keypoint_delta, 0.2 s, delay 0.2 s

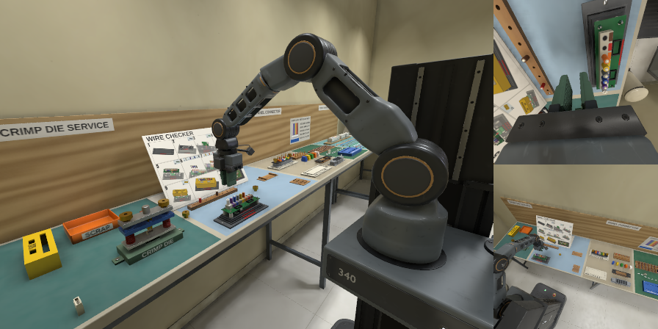R -72 263 755, 0 100 1, 74 0 -67, 17. Base. Camera 366, -1 26 97, 100 3 0

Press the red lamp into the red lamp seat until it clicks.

R413501520499500500499501500 B500500500
